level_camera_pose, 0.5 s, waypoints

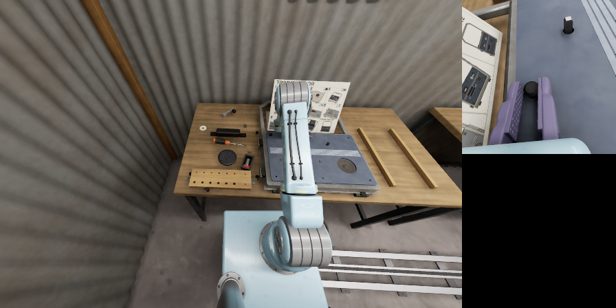R 443 652 581, 91 42 -3, -4 0 -100, 19. Base. Head 0 55. Camera 741, 0 82 57, 100 0 0
R611663395591542497496500400019 B500500500 E500500

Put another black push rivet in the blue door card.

R611661395588547497496500400024
